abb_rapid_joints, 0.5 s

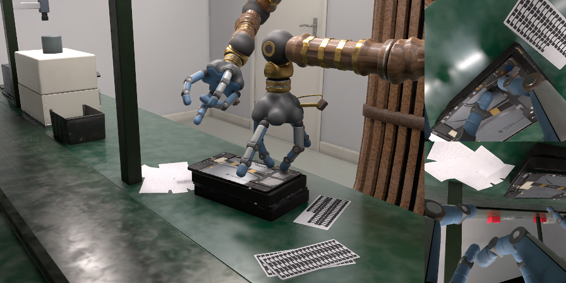R joints 99 63 -133 132 7 -32 1, 557 -245 179, 74 37 -56, 7 78 62, 89, tips 0 -55 179, -22 0 138, 0 54 179, -54 0 179. L joints 33 53 -102 109 51 -93 3, 511 1 84, 0 1 -100, -24 97 1, 19, tips 0 19 179, 145 0 158, 0 -19 179, -145 0 158. Torso joints 439. Camera 1280 827 478, -55 -79 -29, -82 57 -1
T_ROB_R: MoveAbsJ [98.7,63.0,-132.5,131.9,6.9,-32.1,0.5], vmax, fine, tool0;
T_ROB_R: g_MoveTo 89.4;
T_ROB_R: Set_thumb [0.0,-54.6,179.1];
T_ROB_R: Set_index [-22.2,0.0,137.7];
T_ROB_R: Set_middle [0.0,54.4,178.9];
T_ROB_R: Set_ring [-54.4,0.0,178.9];
T_ROB_L: MoveAbsJ [33.0,52.9,-102.1,108.5,51.0,-92.6,3.0], vmax, fine, tool0;
T_ROB_L: g_MoveTo 18.6;
T_ROB_L: Set_thumb [0.0,19.4,178.9];
T_ROB_L: Set_index [145.1,-0.2,158.1];
T_ROB_L: Set_middle [0.2,-18.8,178.6];
T_ROB_L: Set_ring [-145.2,0.0,158.1];
Set_torso [439.4];

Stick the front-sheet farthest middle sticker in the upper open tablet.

T_ROB_R: g_MoveTo 89.7;
T_ROB_R: Set_index [-21.7,0.0,138.0];
T_ROB_R: Set_middle [0.0,54.9,178.6];
T_ROB_R: Set_ring [-54.9,0.0,178.6];
T_ROB_L: MoveAbsJ [33.4,53.1,-101.5,109.6,51.4,-92.9,3.1], vmax, fine, tool0;
T_ROB_L: g_MoveTo 19.2;
T_ROB_L: Set_thumb [0.0,19.9,179.0];
T_ROB_L: Set_index [145.4,-0.2,157.9];
T_ROB_L: Set_middle [0.2,-18.9,178.3];
T_ROB_L: Set_ring [-145.6,0.0,157.8];
